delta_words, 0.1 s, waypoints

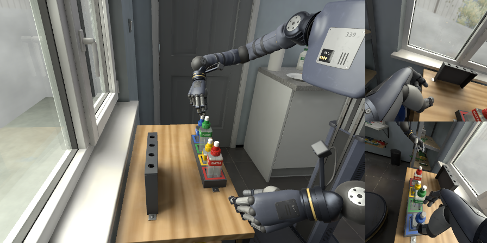R 111 371 886, 24 97 -10, -32 -1 -95, 52, tips 15 13 124, 24 80 125, 6 80 125, -10 41 65, -21 39 60. L 152 378 374, -36 57 74, 90 0 44, 16, tips 15 -25 124, 15 -69 125, 6 -43 74, -10 -40 66, -22 -39 60. Camera 556, 2 44 90, 100 -3 0

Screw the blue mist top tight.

R left 2 up 1 near 2 ccw 29 tipleft 7 close 1t500500500i500500500m500501500r500500500l500500500 L down 1 away 1 tipaway 0 close 1t500500500i500501500m500500500r500500500l501500499
